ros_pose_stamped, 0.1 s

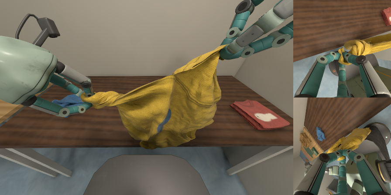R 288 -142 1251, 27 46 -85, -88 -24 -41, 0, tips 0 -5 147, 5 4 148, -8 7 148. L 290 144 1137, 41 -36 -84, 16 -87 46, 3, tips 0 7 147, 6 -7 146, -11 -6 146. Base. Head 0 40. Camera 109 0 1293, 76 0 -65, 0 -100 0
right_pose: {position: {x: 0.2883, y: -0.1419, z: 1.2515}, orientation: {x: -0.787, y: 0.552, z: 0.023, w: 0.274}}
right_gripper: {position: 0.0000}
right_thumb: {thumb_x: 0.0000, thumb_y: -0.0049, thumb_z: 0.1472}
right_index: {index_x: 0.0053, index_y: 0.0039, index_z: 0.1484}
right_middle: {middle_x: -0.0083, middle_y: 0.0066, middle_z: 0.1484}
left_pose: {position: {x: 0.2903, y: 0.1437, z: 1.1370}, orientation: {x: 0.950, y: 0.129, z: 0.186, w: 0.217}}
left_gripper: {position: 0.0032}
left_thumb: {thumb_x: 0.0000, thumb_y: 0.0067, thumb_z: 0.1470}
left_index: {index_x: 0.0058, index_y: -0.0069, index_z: 0.1458}
left_middle: {middle_x: -0.0114, middle_y: -0.0063, middle_z: 0.1457}
base: {forward: 0.0000, left: 0.0000, turn_left: 0.000}
head: {pan: 0.000, tilt: 0.699}

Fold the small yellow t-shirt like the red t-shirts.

right_pose: {position: {x: 0.2920, y: -0.1420, z: 1.2765}, orientation: {x: -0.779, y: 0.559, z: 0.016, w: 0.283}}
right_gripper: {position: 0.0531}
right_thumb: {thumb_x: 0.0000, thumb_y: 0.0282, thumb_z: 0.1210}
right_index: {index_x: -0.0341, index_y: -0.0190, index_z: 0.1058}
right_middle: {middle_x: 0.0316, middle_y: -0.0181, middle_z: 0.1074}
left_pose: {position: {x: 0.2935, y: 0.1424, z: 1.1600}, orientation: {x: 0.942, y: 0.165, z: 0.176, w: 0.234}}
left_gripper: {position: 0.0424}
left_thumb: {thumb_x: 0.0000, thumb_y: -0.0260, thumb_z: 0.1220}
left_index: {index_x: -0.0285, index_y: 0.0165, index_z: 0.1097}
left_middle: {middle_x: 0.0248, middle_y: 0.0146, middle_z: 0.1123}
